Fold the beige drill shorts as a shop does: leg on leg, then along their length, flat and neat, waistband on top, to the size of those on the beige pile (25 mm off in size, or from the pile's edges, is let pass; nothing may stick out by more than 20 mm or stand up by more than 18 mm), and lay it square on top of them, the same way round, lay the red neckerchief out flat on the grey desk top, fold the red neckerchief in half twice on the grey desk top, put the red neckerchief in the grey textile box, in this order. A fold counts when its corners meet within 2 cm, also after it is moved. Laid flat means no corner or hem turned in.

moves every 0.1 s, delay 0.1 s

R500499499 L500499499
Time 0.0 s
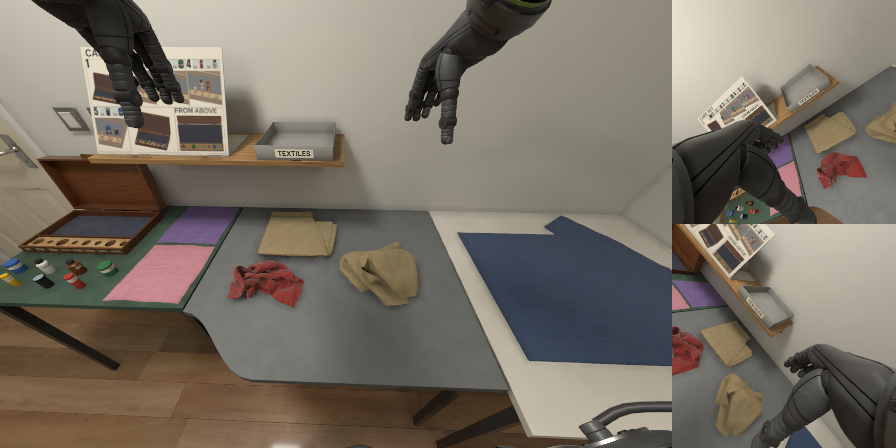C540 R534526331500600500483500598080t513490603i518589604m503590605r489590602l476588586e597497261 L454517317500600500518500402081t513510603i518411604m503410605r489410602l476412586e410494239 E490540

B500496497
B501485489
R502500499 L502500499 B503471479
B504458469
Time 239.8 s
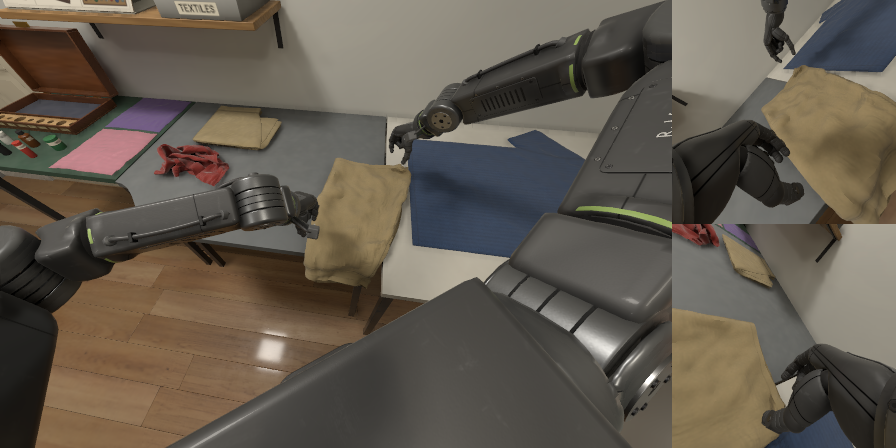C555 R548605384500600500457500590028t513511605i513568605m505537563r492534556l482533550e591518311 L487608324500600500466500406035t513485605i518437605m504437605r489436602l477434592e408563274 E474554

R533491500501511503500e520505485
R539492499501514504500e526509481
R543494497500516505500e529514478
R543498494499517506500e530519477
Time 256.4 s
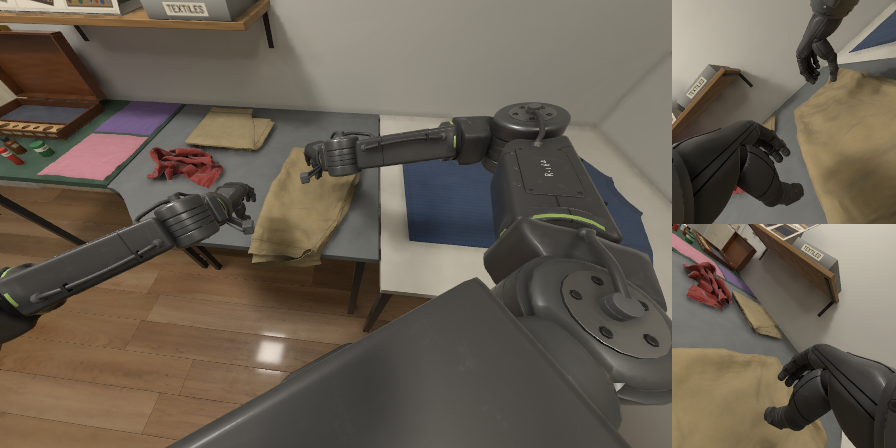C555 R487606370487595527458470586035t512515605i518563605m504563605r490564602l477565592e577556328 L449609337501596529495529404035t512485605i518437605m504436605r489436602l477434592e389570252 E474554

B496541439
L500500499 B496546432
B496549427
B496550425
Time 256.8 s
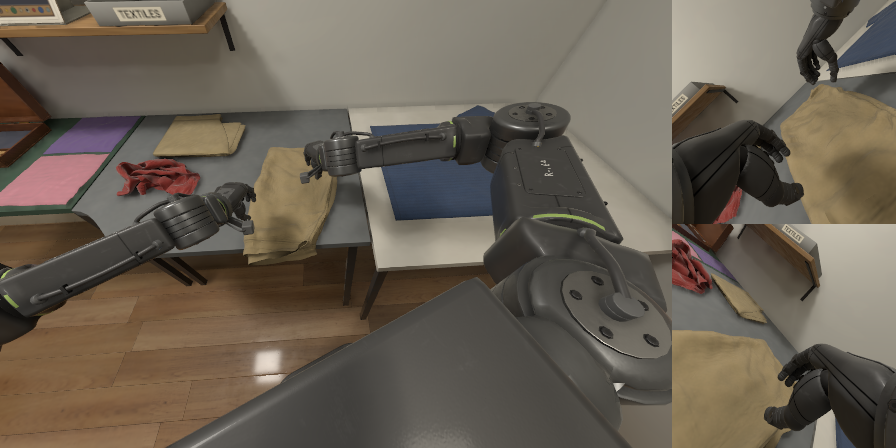C555 R488606370487595527458470586035t512515605i518563605m504563605r490564602l477565592e576556332 L450609338502596530495530405035t512485605i518437605m504436605r489436602l477434592e391570251 E474554

B496549426
B496547430
B496543437
B497537445
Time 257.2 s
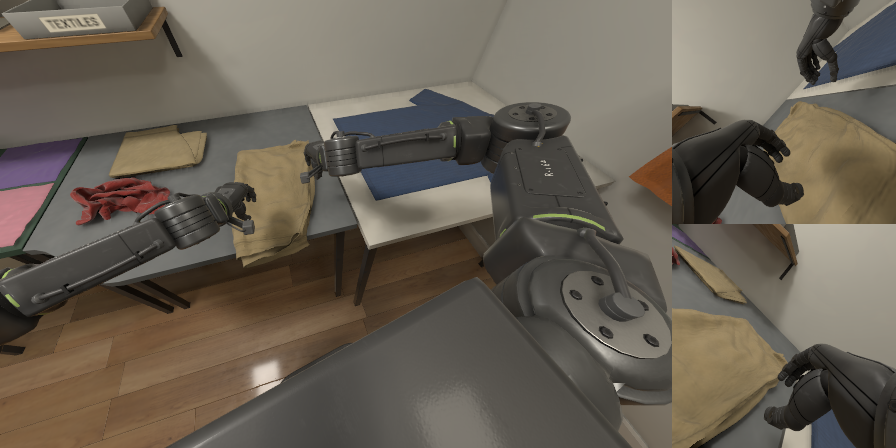C555 R488606370487595527458470586035t512515605i518563605m504563605r490564602l477565592e578557329 L450609338502596530495530405035t512485605i518437605m504436605r489436602l477434592e390570253 E474554

B497529456
B498521469
B498511483
hold
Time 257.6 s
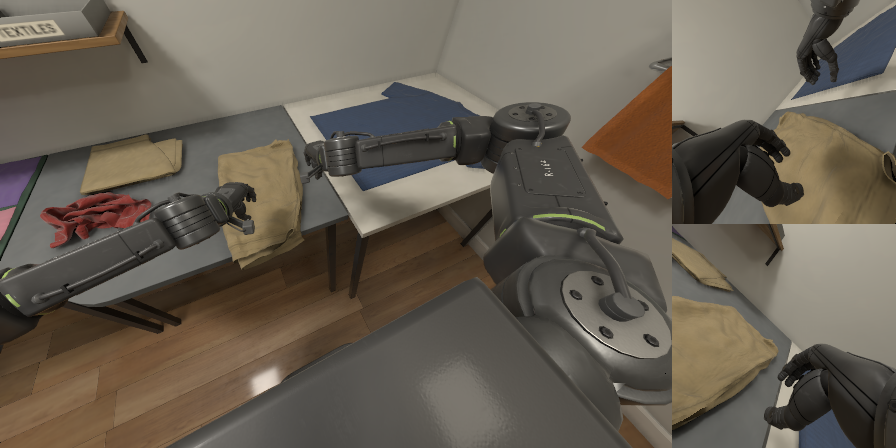C555 R488606370487595527458470586035t512515605i518563605m504563605r490564602l477565592e578557329 L450609338502596530495530405035t512485605i518437605m504436605r489436602l477434592e391570253 E474554

hold
hold
hold
hold
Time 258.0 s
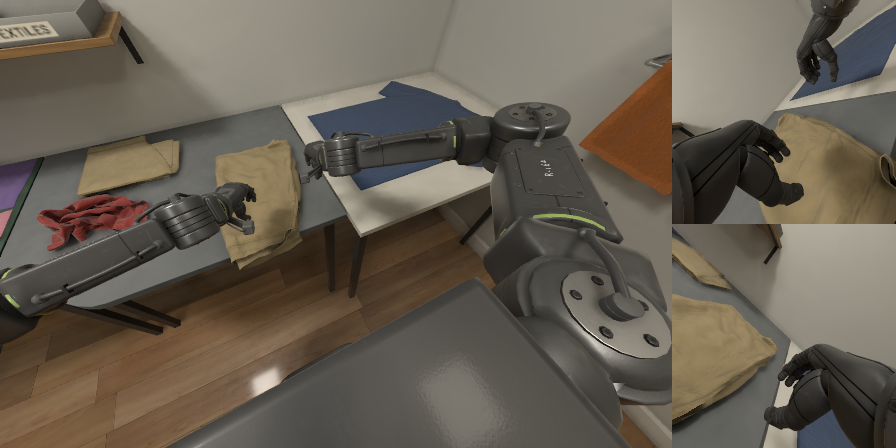C555 R488606370487595527458470586035t512515605i518563605m504563605r490564602l477565592e577556328 L450609337502596529495529405035t512485605i518437605m504436605r489436602l477434592e390570253 E474554

E502500
E517500
E544500
E574500
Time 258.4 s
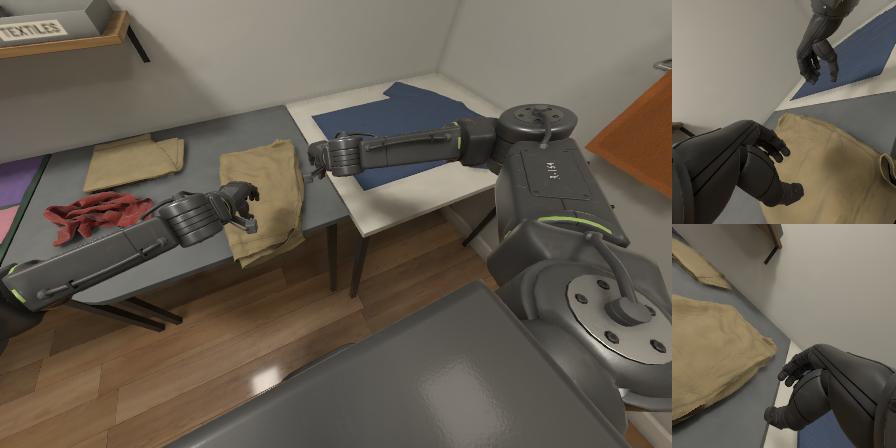C555 R497606371488595528464470588035t512515605i518563605m504563605r490564602l477565592e584556323 L457609341504596529489530405035t512485605i518437605m504436605r489436602l477434592e392570260 E478554

E590500
E584500
E558500
hold
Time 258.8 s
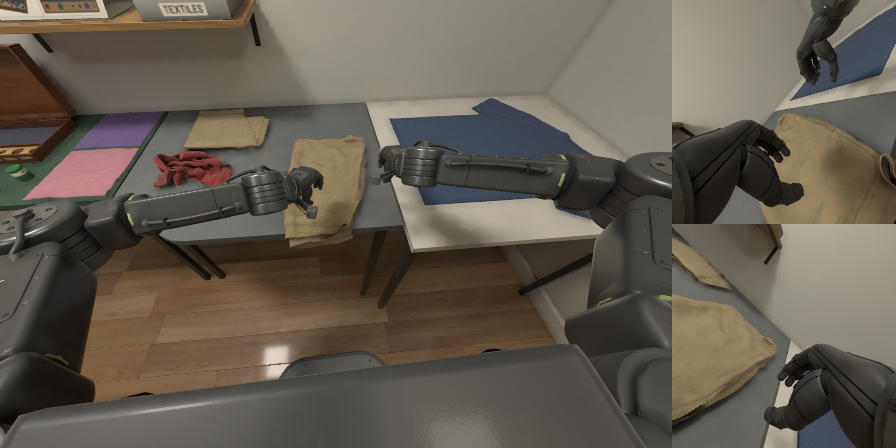C555 R541606365498595530494470595035t512515605i518563605m504563605r490564602l477565592e609556293 L493609349513596527460530413035t512485605i518437605m504436605r489436602l477434592e406570293 E496554

hold
hold
hold
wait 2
R495500488503499502500t500498500i500502500m500502500r500502500l500502500 L491499490502495497500t500502500i500498500m500498500r500498500l500498500
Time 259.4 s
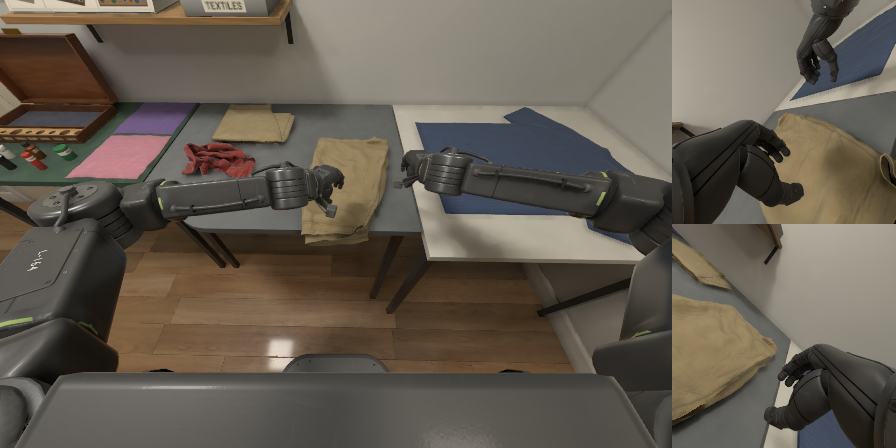C555 R550606362500595530500470595035t512515605i518563605m504563605r490564602l477565592e613556286 L502609350515596526454530416035t512485605i518437605m504436605r489436602l477434592e411570300 E500554

R491500476506499504500t500492500i500508500m500508500r500508500l500508500 L483499481505491494500t500508500i500492500m500493500r500492500l500493500
R487499466509498506500t500487500i500513500m500513500r500513500l501510500 L477498474507487492500t501513500i500487500m500487500r500487500l501490500
R486499463510498507500t500484500i500516500m500516500r500515500l500511498 L475498471509487491500t501516500i500484500m500484500r500484500l500488498
R485500462511497507500t500483499i500516499m500517500r500514500l500511496 L474499470509487491500t500517499i500484499m500483500r500484500l500489496
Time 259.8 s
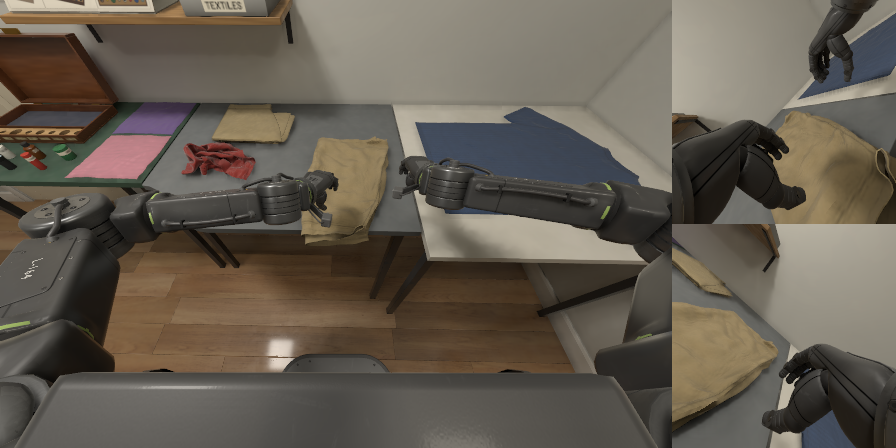C555 R547606356496593536500464593050t512508605i518571606m504571605r490571603l477573592e615559283 L497609345517593531463536414050t512492605i518429605m504429605r489429602l477427592e406574295 E500554

R484502461511497507500t500486498i500511499m500513500r500513500l500510496e508514487 L474500470510487491500t500514498i500488499m500487500r500487500l500490496
R483502460513497507500r500509499l500507496e505516489 L475501469511488491500i500493499
R483502460514497507500i500504499l500505497e503517491 L477501469513489491500t500503499l499495497
R484502461515497507500l499504498 L480501470514491491500
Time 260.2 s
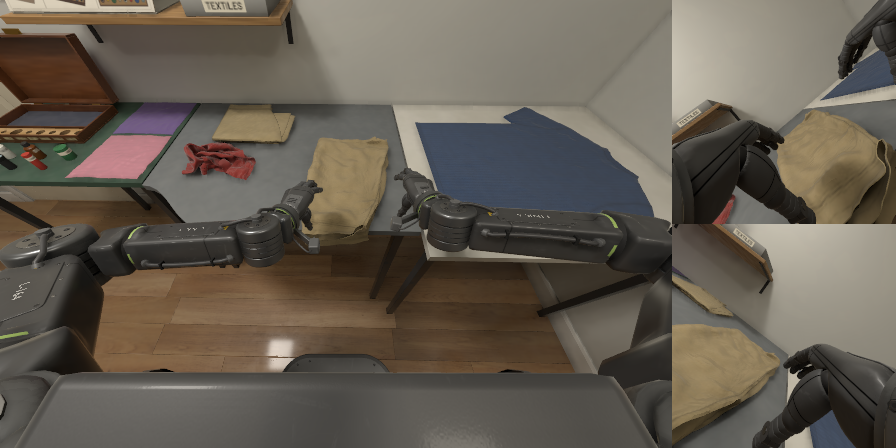C555 R541606342486585550501449586080t512490603i518587605m504589605r489589602l477584588e618566277 L487608334522585547484551415081t513510603i518411604m503411605r489411602l477414587e397583283 E500554

R484502462515496506500 L483501471514492491500e489524467
R484503464516496505500e497528491 L487502474515495492500l501500500e491526464
R484505466517496504500e495534489 L490504475516496493500l501501501e493527463
R485511469518497504500e494540485 L493510477517498495500e495525463
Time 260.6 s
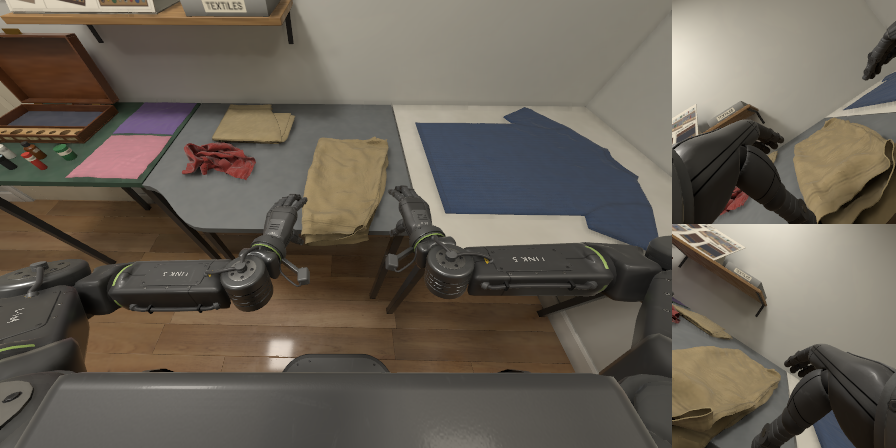C555 R535607329478573565501434575080t512489603i518589604m504589605r489590602l476588586e618575274 L482608325526573563497566425081t512510603i518411604m503411605r489410602l477412586e393591271 E500554

R486517471518497503500e492543481 L495516478517500496500l500499500e497523463
R487524473518497503500e490544477 L496523480518501497500e499521464
R488529475518496502500e489543474 L497528482518502497500e501520466
R488533477517496502500e487540474 L498532483517503498500e503519470
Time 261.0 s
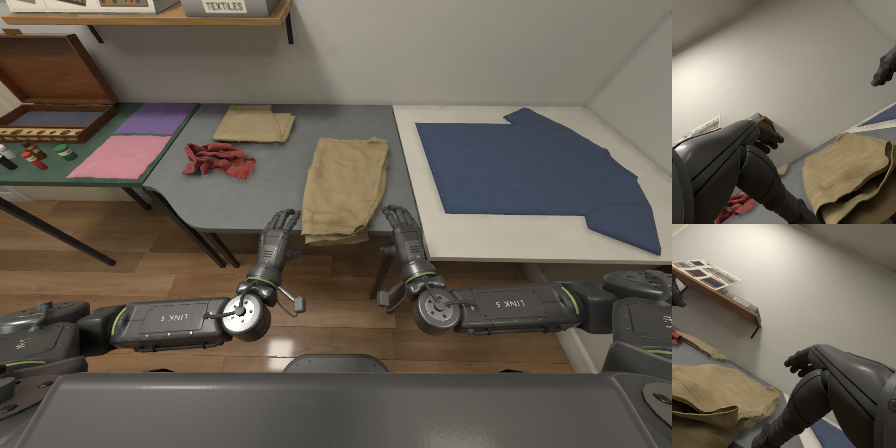C555 R531611321473559576502421561080t512489603i518589604m504589605r489590602l476588586e615586269 L480612319529559575501579438081t512510603i518411604m503411605r489410602l477413586e393597262 E500554

R489535479517497501500e486537474 L499533485517504499500e506518474
R490534482516497501500e484533477 L499532487516505500500e508516478
R492531484514497501500e484528481 L500529489515505500500e509515482
R495521489509498500500e489518488 L500520492510504500500e506510489
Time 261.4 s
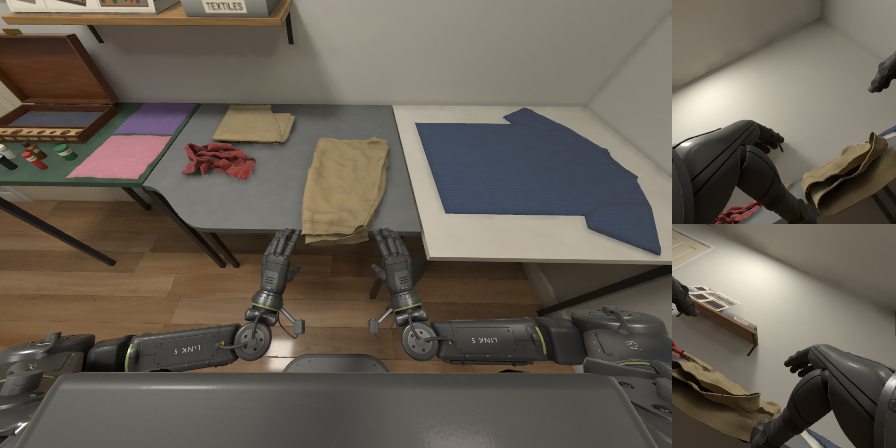C554 R527623314469541586501410544080t512489603i518589604m504589605r489590602l476588586e610600260 L479623314533541585501590456081t512510603i518411604m503411605r489410602l477413586e394604252 E500554

R497510494505499500500 L501510496
hold
hold
L500499499
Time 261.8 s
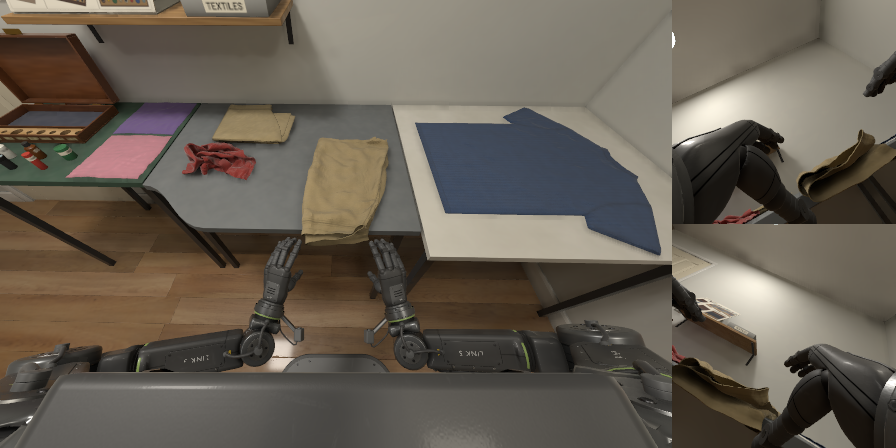C554 R525628311468534588501407536080t512489603i518589604m504589605r489590602l476588586e608605257 L480628313536534587500593464081t512510603i518411604m503411605r489410602l477413586e396606249 E500554

hold
hold
R501499500
hold
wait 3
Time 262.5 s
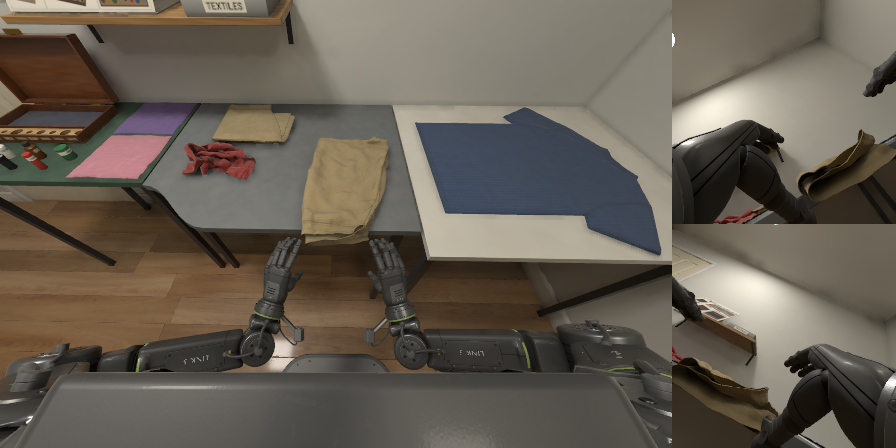C554 R525628312468534588501407536080t512489603i518589604m504589605r489590602l476588586e608604257 L480628313536534587500593464081t512510603i518411604m503411605r489410602l477413586e396606249 E500554

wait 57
R496501505e496504498 L503501504
R491502511e492509496 L506503510
R487503516e489512496 L508505516
R487504518499500500500e487513496 L509505518
R487505520e486513496 L509505520500500501500
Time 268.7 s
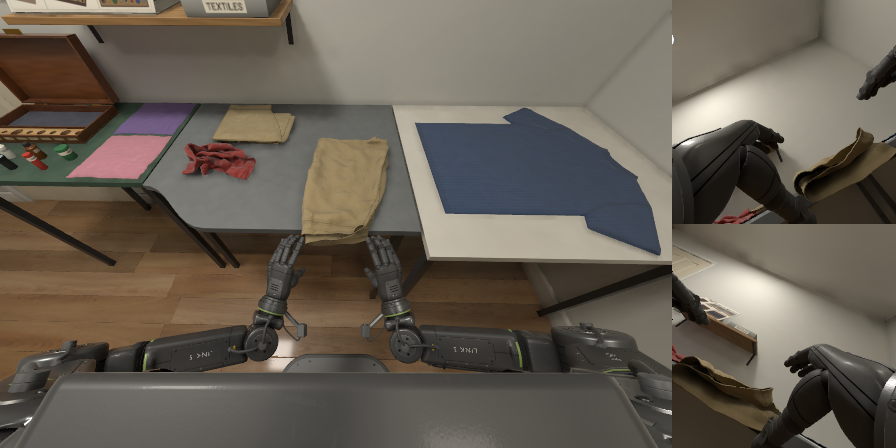C554 R523629315468534588501407536080t512489603i518589604m504589605r489590602l476588586e605607256 L481629316536534587500593464081t512510603i518411604m503411605r489410602l477413586e398608251 E500554

R488505521e486513497 L509506521
R491505523 L508507522
R493506523 L507506523
R494506523 L506506523
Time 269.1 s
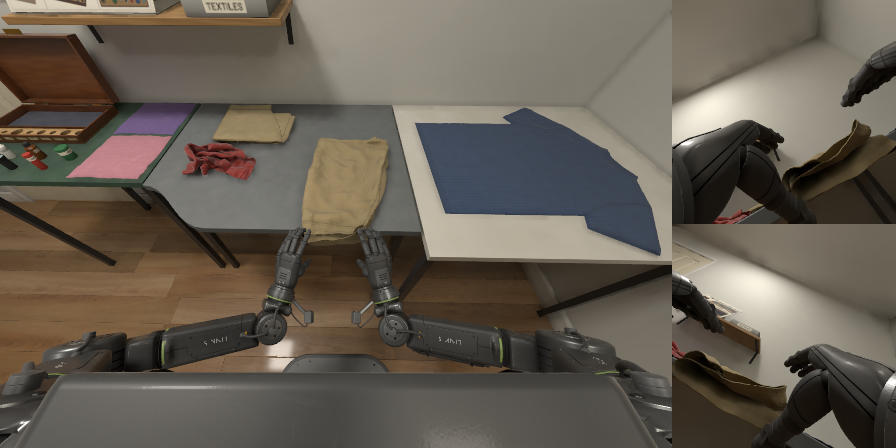C554 R518631324468534588501407537080t512489603i518589604m504589605r489590602l476588586e599612257 L485632324536534587499593464081t512510603i518411604m503411605r489410602l477413586e403611256 E500554

R495506522 L505506522
R495505521 L504505520
R496505518 L503504518
R497504511 L502502512
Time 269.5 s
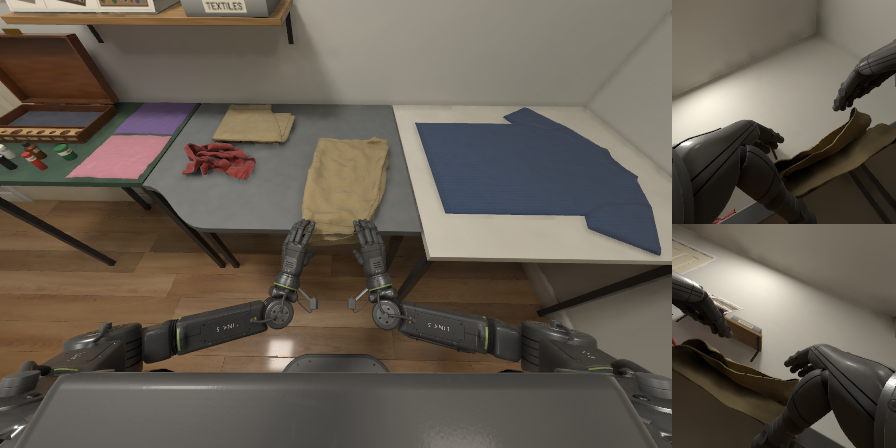C555 R517633331468534588501407537080t512489603i518589604m504589605r489590602l476588586e596613259 L487634331536534587499593464081t512510603i518411604m503411605r489410602l477413586e406612259 E500554

hold
R500500500 L500500500
hold
hold
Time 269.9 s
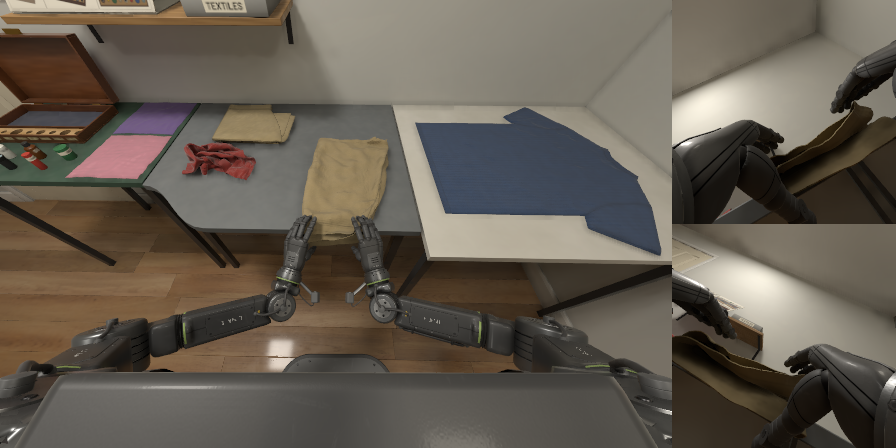C555 R516634334468534588501407537080t512489603i518589604m504589605r489590602l476588586e595613261 L487634335536534587499593464081t512510603i518411604m503411605r489410602l477413586e407612260 E500554

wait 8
Rt500508502i500493502m500497500r500496500l500498501 Lt500492502i500503501m500502500r500503500l500502501
Rt500510502i500491502m500495500r500494500l500497502 Lt500490501i500505501m500505500r500505500l500504502
Ri500492501m500495500r500494500 Lr500505500l500504502
Rt500505500i500496500m500495500r500494500 Lt500495500i500505500m500505500r500505500l499505502
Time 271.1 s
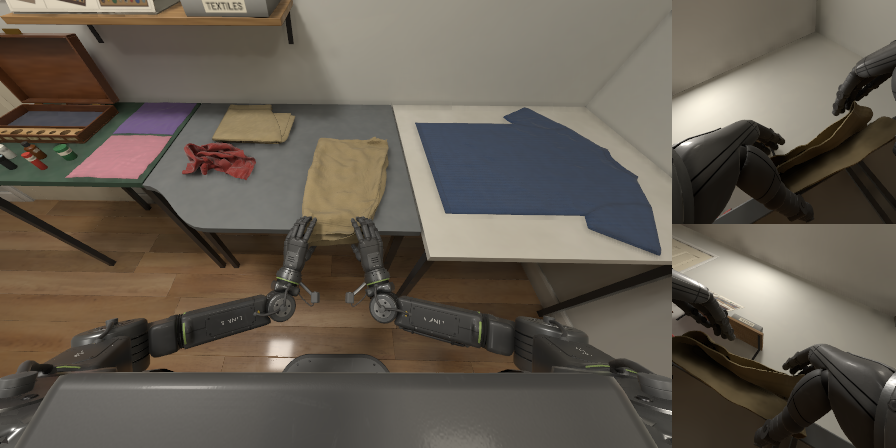C555 R516634334468534588501407537074t512497605i518582606m504585605r490585602l476586587e595613261 L487634335536534587499593464075t513502605i518415605m503414605r489414602l477418589e407612260 E500554

Rt500503500i500497500m500495500r500494500l501497502 Lt500495500i500505500m500505500r500505500l499505502
Rt500503500i500496500m500495500r500494500l501496502 Lt500494500i500505500m500505500r500505500l500506502
Rt500504500m500495500r500494500 Lt500494500i500505500m500505500r500505500l500505501
Ri500497500m500495500r500494500l500497501 Lt500494500i500505500m500505500r500505500l500503500
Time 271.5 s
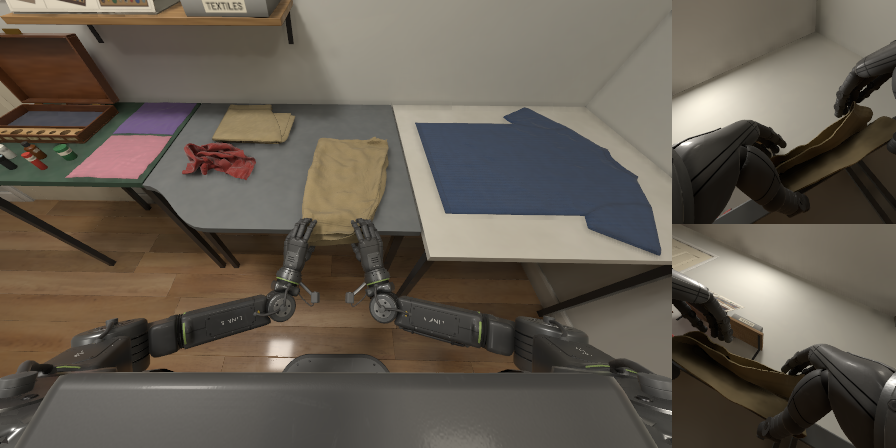C555 R516634334468534588501407537063t512502605i518576606m504579605r490577602l477582589e595613261 L487634335536534587499593464061t513495604i518422605m504421605r489421602l478429593e407612260 E500554

Rt500503500i500497500m500495500r500494500l500496502 Lt500495500i500505500m500505500r500505500l499500499
Rt500504500i500496500m500495500r500494500l500498501 Lt500495500i500505500m500505500r500505500l499498499
Rm500495500r500494500l500495502 Lt500496500i500505500m500505500r500505500l499498498
Rt500504500i500496500m500495500r500495500l500496501 Lt500496500i500505500m500505500r500505500
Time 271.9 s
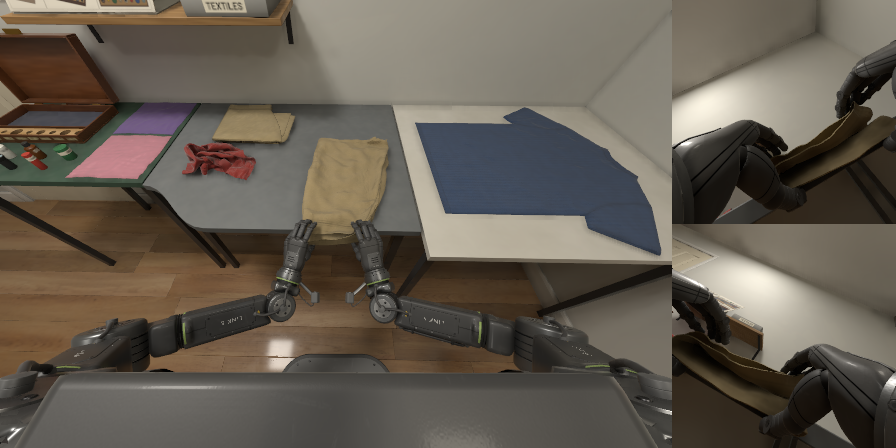C555 R516634334468534588501407537054t512506605i518572606m504572605r490569602l477578591e595613261 L487634335536534587499593464049t513489604i518429605m504427605r489428602l477431593e407612260 E500554

Rt500503500i500496500m500495500r500495500l500496501 Lt500496500i500505500m500505500r500505500l499496499
Rt500504500i500496500m500495500r500495500l500495500 Lt500496500i500505500m500505500r500505500l500494499
Ri500496500m500495500r500495500l500495500 Lt500497500i500505500m500505500r500505500
Rt500504500i500495500m500495500r500496500l500495500 Lt500497500i500505500m500505500r500505500
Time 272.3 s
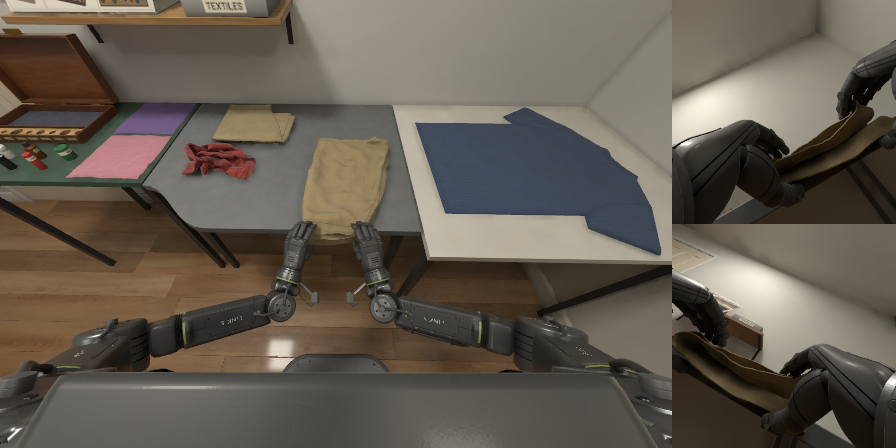C555 R516634334468534588501407537045t512509605i518568606m504567605r490564602l477571592e595613261 L487634335536534587499593464039t513485604i518434605m504433605r489433602l477426592e407612260 E500554

Rt500504500i500495500m500495500r500496500l500495500 Lt500497500i500505500m500505500r500505500l500499500
Rt500504500i500494500m500495500r500496500l500495500 Lt500497500i500505500m500505500r500505500
Rt500505500i500494500m500495500r500496500l500495500 Lt500496500i500505500m500505500r500505500
Rt500505500i500494500m500495500r500496500l500495500 Li500506500m500505500r500505500
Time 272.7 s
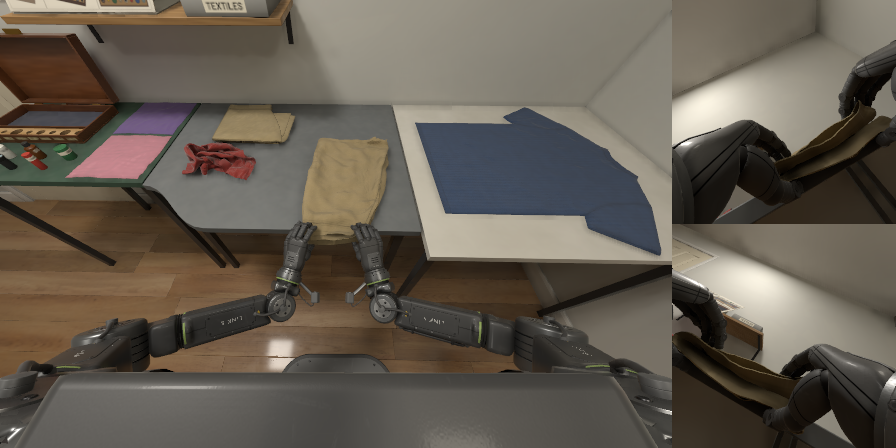C555 R516634334468534588501407537033t513514605i517560606m504560605r490558602l477564592e595613261 L487634335536534587499593464028t513482604i518442605m504440605r489440602l477424592e407612260 E500554

Rt500505500i500494500m500495500r500496500l500495500 Lt500496500i500506500m500505500r500505500
Rt500506500i500494500m500495500r500496500l500495500 Lt500496500i500506500m500505500r500505500
Rt500506500i500494500m500495500r500496500l500495500 Lt500496500i500506500m500506500r500505500
Rt500506500i500493500m500495500r500496500l500495500 Lt500496500i500506500m500506500r500505500
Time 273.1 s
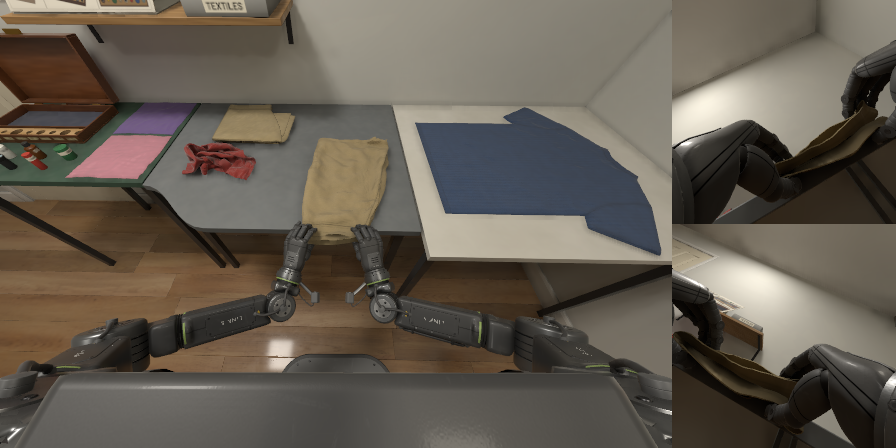C555 R516634334468534588501407537022t513519605i517554606m504554605r490554602l477558592e595613261 L487634335536534587499593464019t513478605i518448606m504445606r489445602l477425592e407612260 E500554

Rt500506500i500493500m500495500r500495500l500495500 Lt500496500i500506500m500506500r500505500
Rt500506500i500493500m499494500r500495500l500495500 Lt500496500i500506500m500506500r500506500
Rt500507499i500492499m499494499r500495500l500495500 Lt500496500i500507499m500506499r500506500
Rt499509499i500491498m500493499r500495500l500495500 Lt500495500i500507498m500506499r500506500
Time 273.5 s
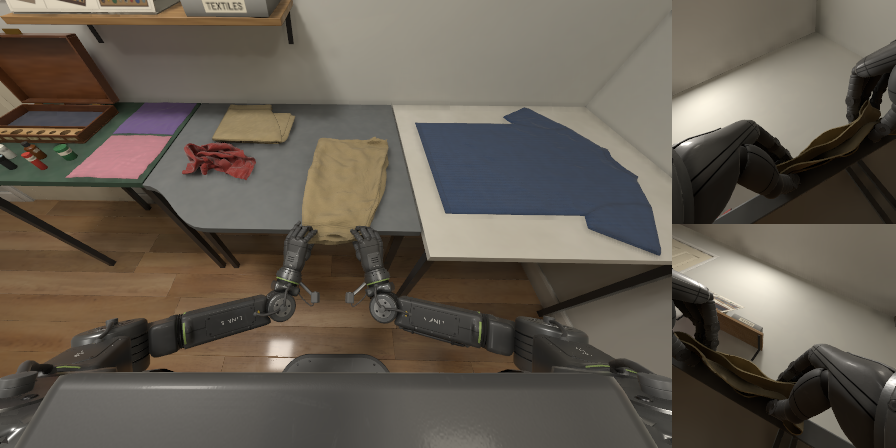C555 R516634334468534588501407537012t513522606i518547607m503549606r489549602l477551592e595613261 L487634335536534587499593464008t513474605i518455606m504453606r489452603l477425592e407612260 E500554

Rt499504499i500491498m500493499r500494500l500494500 Lt500494500i500507498m500506499r500506499
Rt499502499m500493499r500494500l500494500 Lt500493499m500506499r500507499
Rm500493499r500493499l501494500 Lt500497499m500507499r500507499
Rt500511497i499497499m501497498r500493499l501494500 Lt500494499i499503499m500504499
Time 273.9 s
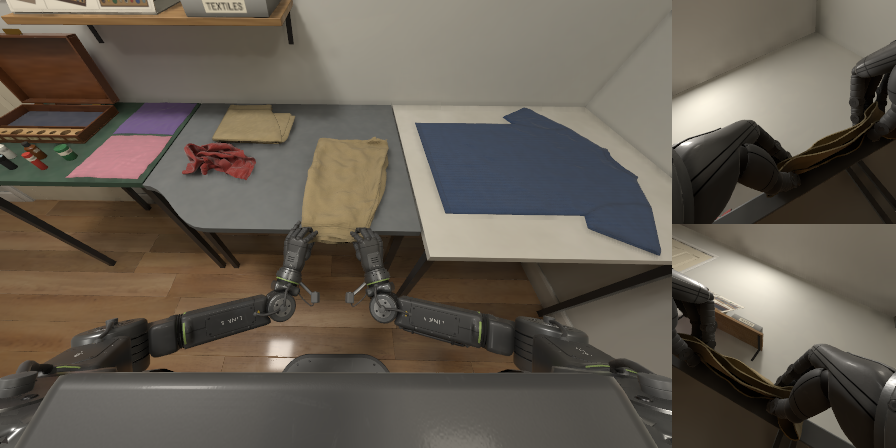C554 R516634334468534588501407537006t513523605i518541605m503543606r489544603l476545592e595613261 L487634335536534587499593464005t513474606i519457606m504456607r489457603l477425592e407612261 E500554

Rt502525492i498491496m501495496 Lt501480493i498509496m500505496l500501500
Rt504536484i498484492m501491494r501496499 Lt503467486i497516493m501508495r502506497
Rt504537481i498481490m501490494r502492496 Lt505460478i497521489m501511493r502507497l500502501
Rm502489494 Lt505461479
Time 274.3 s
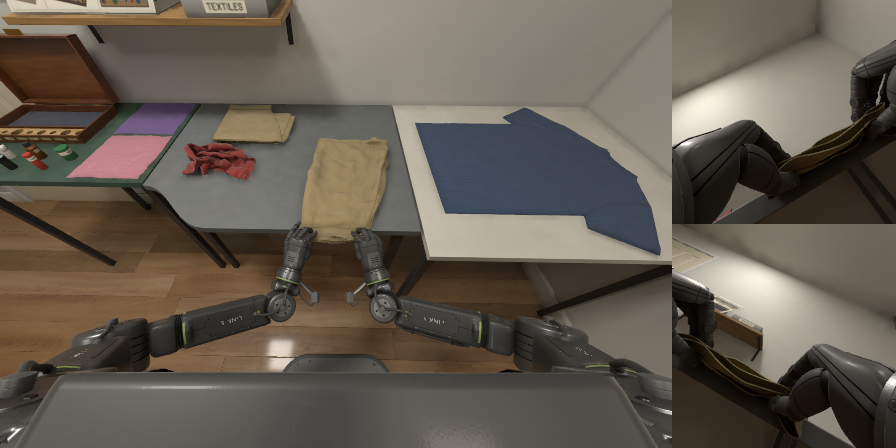C554 R516634334468534588501407536002t513528605i517542605m501543605r488541603l477540592e595613261 L487634335536534587499593464003t513473605i518458605m504457606r489460603l477426592e407612261 E500554

Rt505536481
Ri497480489 Ll501500500
hold
hold
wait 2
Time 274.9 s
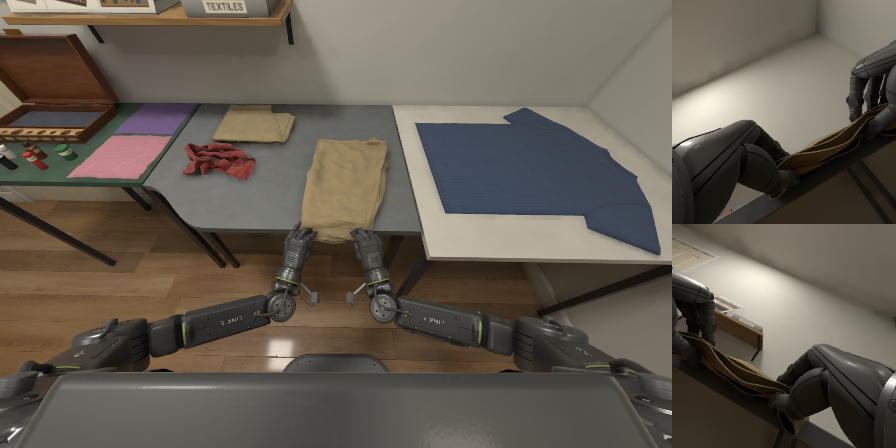C554 R516634334468534588501407536001t515529605i519542606m507543605r489537601l477540592e595613261 L487634335536534587499593464002t513471605i518457606m504457605r490463602l477427592e407612261 E500554

R500494502499500500500 L500494502499500500500
R500488504497500500500 L500487504497500500500
R500482506495500500500r502497499 L500481507495500499500
R501480506494500500500 L500479508494500499500
R501478507494500500500 L500478508493500499500
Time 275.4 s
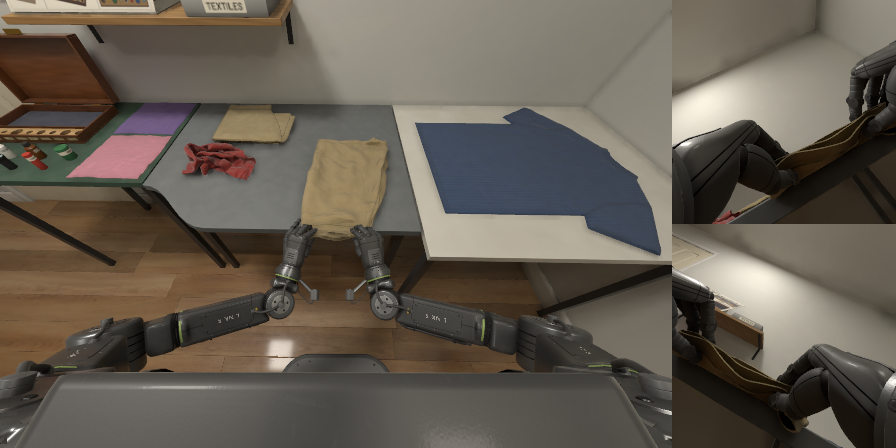C555 R516631335468537587501408539001t515529605i519543606m507543605r489536601l477540592e596612261 L487631336536537586499592461001t513471605i518457606m504457605r490464601l477427592e406611261 E500554

R501477509493500501500 L500477509492500500500
R501478511491500501500 L500477512491500500500
R501478513490500501500 L500477514490500500500
R500478515489500500500e505488515 L500477515489500500500e495487515
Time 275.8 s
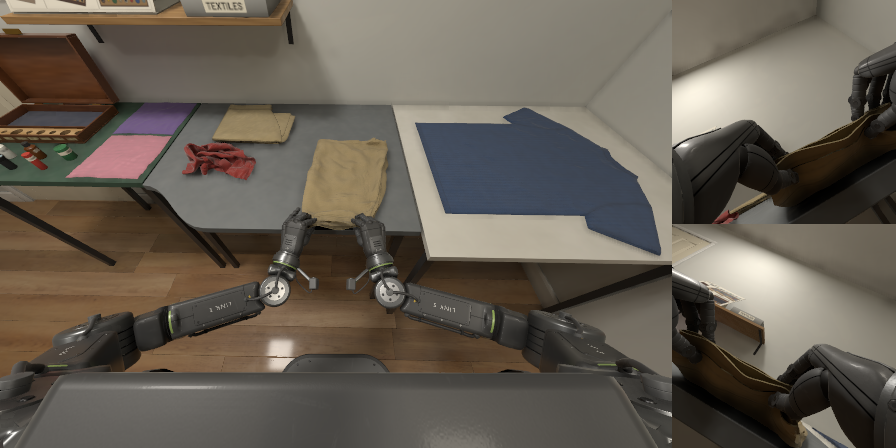C555 R516623339468546583501413549001t515529605i519543606m507543605r491536601l477540592e599609263 L487623340536546581499587451001t513471605i518457606m504458605r490464601l477427592e403608263 E500554

R500477517489500500500 L500477516489500500500
R500478518488500500500 L500478518488500500500
R501480519487500500500 L500479520487500500500
R501480520486499500500 L500480520486500500500
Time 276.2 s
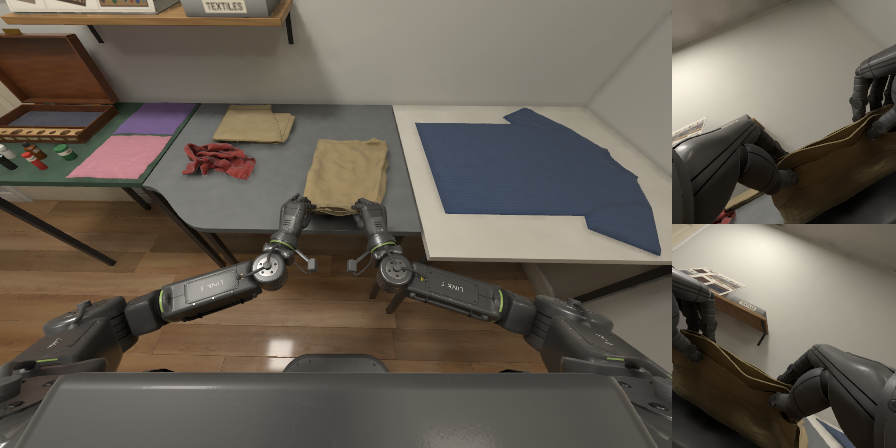C555 R516616345468557575502421561001t515529605i519542606m507543605r491535601l477540592e600605270 L487616346536557574499579439001t513471605i518457606m504458605r490464601l477427592e402603269 E500554

R501482521486499500500 L500482521486500500500
R500483521486500500500 L501484521486500500500
R500485521486500500500 L501485521486500501500
R500486520486500500500 L500486520486500501500
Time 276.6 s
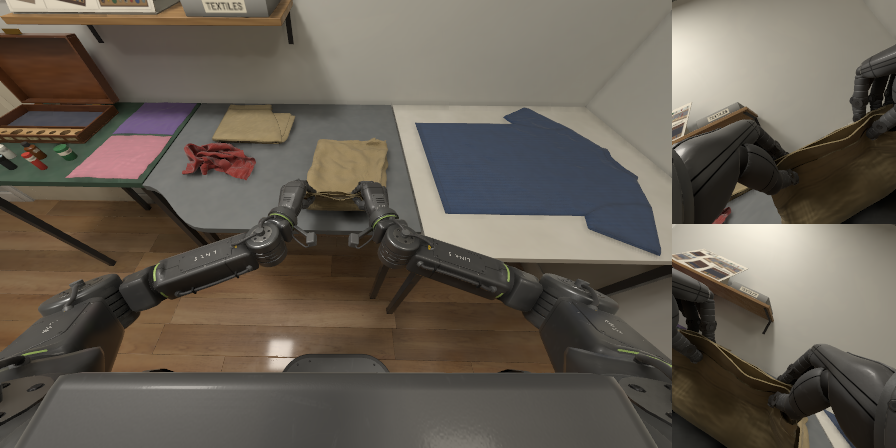C555 R516611351467568566501431572001t515529605i519542606m507543605r491535601l477540592e600600275 L487611352536568564499569428001t513471605i518457606m504458605r490464601l477427592e402598275 E500554

R501488519488500500500e498480522 L500488518488501501500e502478523
R500492512492500500500 L500492512492501500500
L500496505496500500500
hold
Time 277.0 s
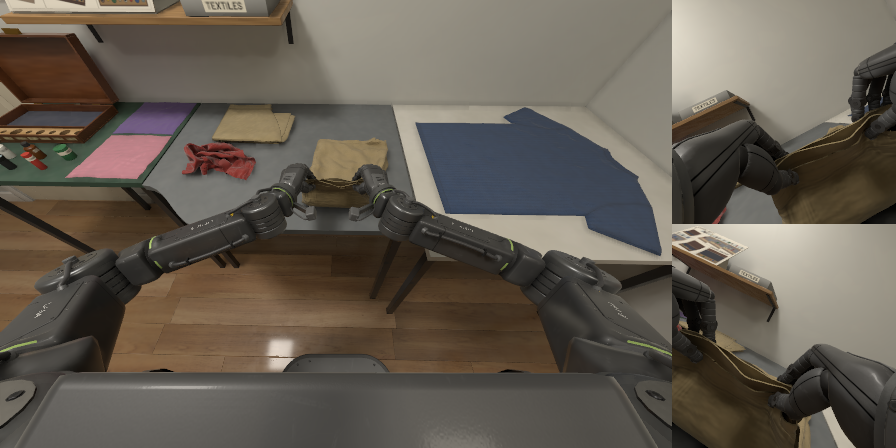C555 R516607358467577555502442582001t515529605i519542606m507543605r491535601l477540592e599594283 L487607358536577553498558418001t513472605i518457606m504458605r490464601l477427592e403591283 E500554

L500499499
hold
hold
hold
hold
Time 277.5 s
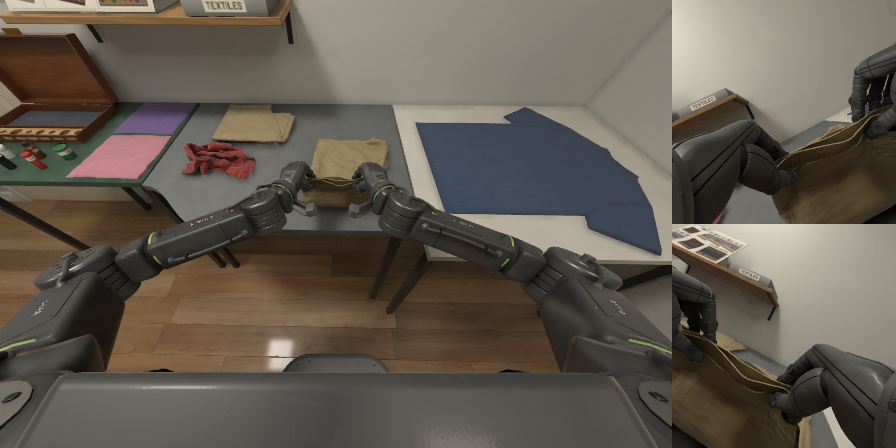C555 R516606358467577554502443582001t515529605i519542606m507543605r491535601l477540592e599593283 L487606359535577553498557418001t513472605i518457606m504458605r490464601l477427592e403591283 E500554

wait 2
L500500500 B502500500
B509500500
L500500500 B520499500
B530499500
R501501503 B539499500
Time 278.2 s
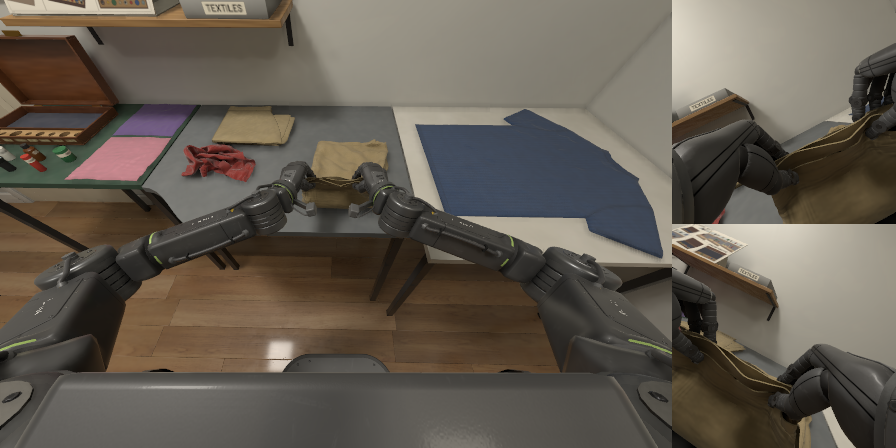C554 R516606359467577554502443582001t515529605i519542606m507543605r491535601l477540592e599593285 L487606360535577553499557418001t513472605i518457606m504458605r490464601l477427592e403591285 E500554

B546500499
B551500499
B555499500
B556499500
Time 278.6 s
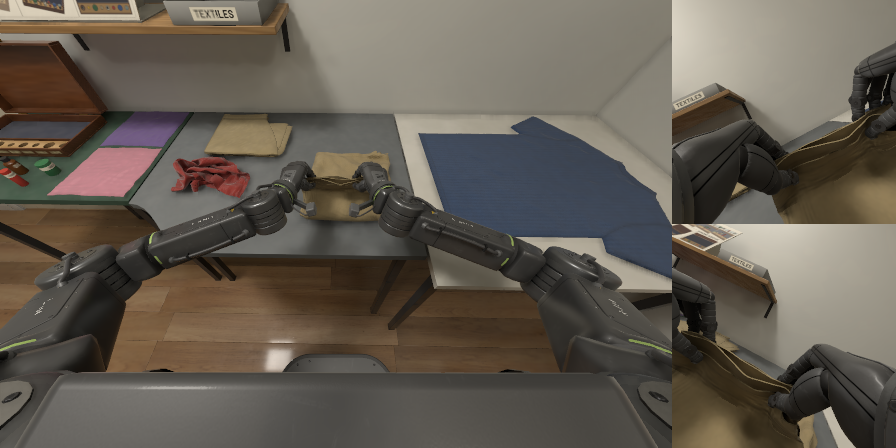C555 R516607359467577554502443582001t515529605i519542606m507543605r491535601l477540592e599593283 L487607359535577553499557418001t513472605i518457606m504458605r490464601l477427592e403591284 E500554

B556499500
B553499499
B549499499
B542500500
